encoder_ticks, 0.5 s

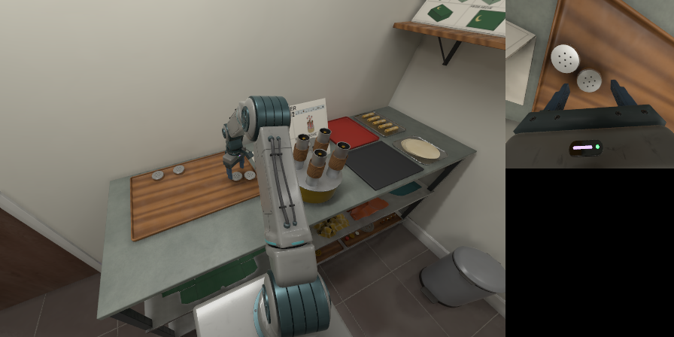R joints 14 48 11 86 -11 48 -32, 640 -70 877, 0 0 -100, -54 84 1, 79. Torso joints 530. Base. Head -23 44. Camera -1 118 1545, 66 -28 -70, -39 -92 0
2208,2590,2172,3026,1927,2592,1684,79,530,0,0,2048,1785,2553

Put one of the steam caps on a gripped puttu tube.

2203,2629,2165,3023,1921,2555,1688,79,530,0,0,2048,1785,2553
